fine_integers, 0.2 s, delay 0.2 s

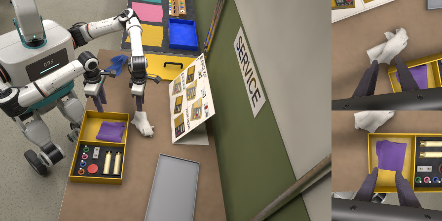R 442 56 186, 12 9 -99, 54 -84 -1, 41. L 541 209 153, 8 5 -100, 55 -84 0, 40. Base. Camera 1078 -420 1131, -34 54 -77, 75 65 13
44232,5586,18581,-29625,-8628,-2224,4066,54088,20914,15253,-29866,-8880,-1374,4030,0,0,0

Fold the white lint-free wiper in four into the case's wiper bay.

44238,5605,18578,-29620,-8654,-2237,4066,53068,20689,13137,-28832,-12625,-436,4030,-2,4,-2
